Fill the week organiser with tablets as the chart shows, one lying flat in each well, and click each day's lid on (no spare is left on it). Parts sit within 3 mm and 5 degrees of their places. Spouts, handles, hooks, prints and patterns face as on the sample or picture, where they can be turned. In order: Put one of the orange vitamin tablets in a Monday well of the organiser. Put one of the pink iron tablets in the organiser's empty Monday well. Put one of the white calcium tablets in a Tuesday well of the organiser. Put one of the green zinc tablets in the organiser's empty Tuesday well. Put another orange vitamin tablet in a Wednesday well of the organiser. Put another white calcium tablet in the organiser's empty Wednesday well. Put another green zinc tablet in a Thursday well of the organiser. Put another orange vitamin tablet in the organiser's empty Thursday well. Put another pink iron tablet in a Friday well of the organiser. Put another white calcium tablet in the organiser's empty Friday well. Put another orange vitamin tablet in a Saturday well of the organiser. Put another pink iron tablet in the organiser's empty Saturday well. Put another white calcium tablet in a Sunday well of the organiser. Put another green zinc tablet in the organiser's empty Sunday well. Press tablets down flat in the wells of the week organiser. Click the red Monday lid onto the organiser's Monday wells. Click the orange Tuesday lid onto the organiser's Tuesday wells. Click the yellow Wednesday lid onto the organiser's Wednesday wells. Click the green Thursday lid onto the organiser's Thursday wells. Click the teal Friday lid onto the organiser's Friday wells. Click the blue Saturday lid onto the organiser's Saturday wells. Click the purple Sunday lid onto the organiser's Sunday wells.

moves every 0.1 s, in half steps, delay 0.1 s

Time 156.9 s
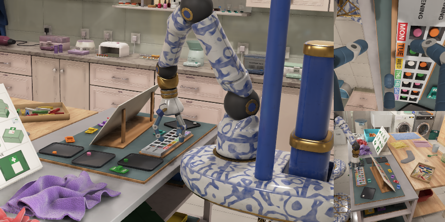C515 R510634660514599501444507582070t500457645i537521645m462522646e520516603

R495504497
R490510493
R490520493
R496528498
R500526500
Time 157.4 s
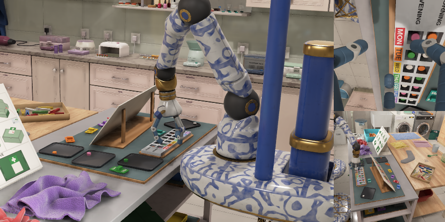C515 R509636659514599501444507582070t500457645i537521645m462522646e518518603

R500516500
R500508500
hold
R501502498i502502501
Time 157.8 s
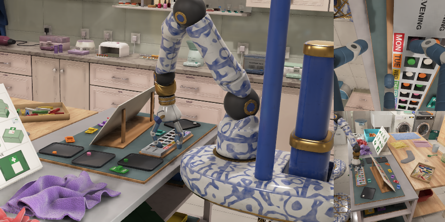C515 R509640659514599501444507582069t500457645i536520645m462522646e515519605

R502502496
R503502495
hold
R502496496i503501502
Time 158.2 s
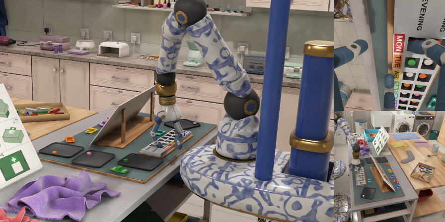C515 R509640658513599501444507582070t500457645i535522645m462522646e516519605

R501490498i504500502
R502480501
R503472506i500499499e515494488
R504474509i498499499e512494490
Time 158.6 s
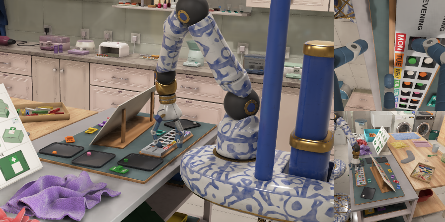C515 R509638658514599501444507582072t500457645i539522647m462522646e518518604

R504482509
R503490506
hold
R500500500
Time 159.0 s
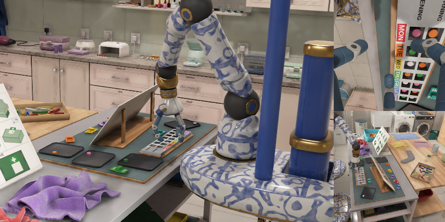C515 R510634660514599501444507582071t500457645i538521646m462522646e520517603

hold
hold
hold
R496506495
R492512494
